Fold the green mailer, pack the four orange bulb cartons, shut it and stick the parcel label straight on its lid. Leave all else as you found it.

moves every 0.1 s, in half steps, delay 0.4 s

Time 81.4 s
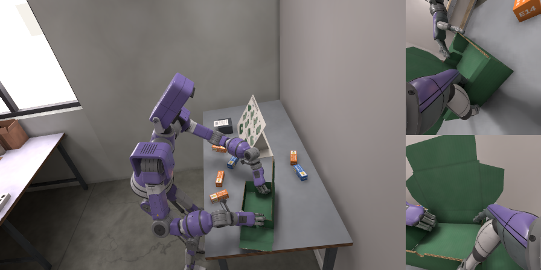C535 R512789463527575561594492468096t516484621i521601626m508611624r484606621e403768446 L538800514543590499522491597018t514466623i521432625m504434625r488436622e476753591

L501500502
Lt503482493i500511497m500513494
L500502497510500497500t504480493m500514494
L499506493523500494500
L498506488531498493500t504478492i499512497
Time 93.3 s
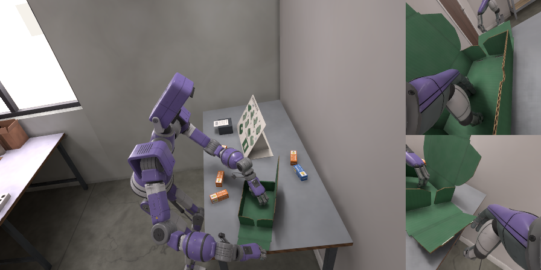C535 R506797414509597522598488514049t515515625i521579625m504579625r488579622e411753426 L525802497507600503453501588049t514486624i521423625m504421625r487421621e469761577

R503500497
hold
R503500497 Li501495501
Lt501498501
Li501494501
hold
R503506503503504503500 L498526504t501499500
R500512510505512506500 Li500494500
R497520515508516509500 Li500493500
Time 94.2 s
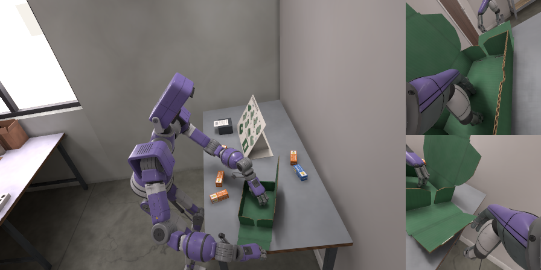C535 R506797414509597522598488514049t515515625i521579625m504579625r488579622e411753425 L525802497507600503453501588048t515485625i521423626m504421625r487421621e469761577

R495522519509518511500
R498512520508514509500
R502496524i502500500 Lt502499500i501492500
R507484531i502500500 Li501492501
R508478538e501506504 Lt502498500i501491501
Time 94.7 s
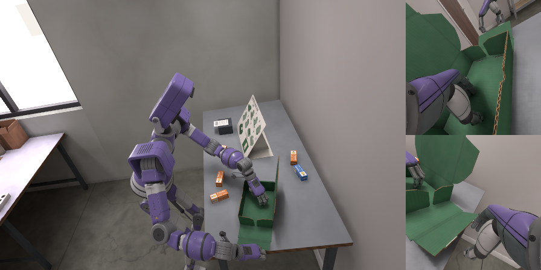C535 R505800416507596525600492503049t515515625i519579625m504579625r488579622e410754427 L525802497507600503453501588048t515485624i521423625m504421625r487421621e469761577

R512496550500494503500i503500500
R519526567497490500500
R521522558492486494500i503500500
R513504535487482487500
R509480514485478481500 Lt502499501i500491501
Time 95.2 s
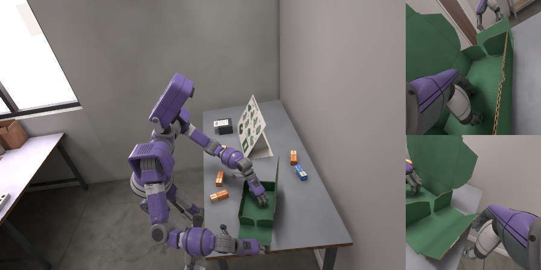C535 R506796424505596527600494500049t515515625i520579625m504579625r488579622e409756428 L525802497507600503453501588048t515485624i521422625m504421625r487421621e469761577

R505476509484476480500
R507474512484474480500i500500501
R509476514482474478500
R509478514484474477500
R507480512485476476500 Lt502499500
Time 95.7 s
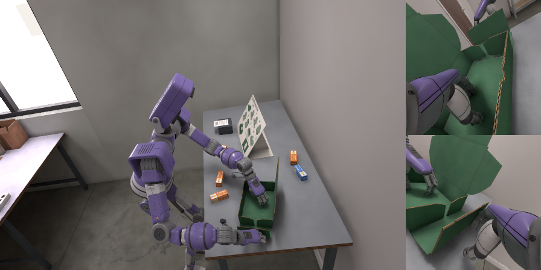C535 R510796432514597518597483516049t515515625i522579625m504579625r488579622e408758430 L525802497507600502453501588048t515485625i521422626m504421625r487421621e469761577

R510482512487476474500 Li500492500
R510486512489476473500i500501499
R510490515490478472500 Li500494499
R511492517493478472500
R512492518494478471500i500502500 Lt501495500i500500499m500501500
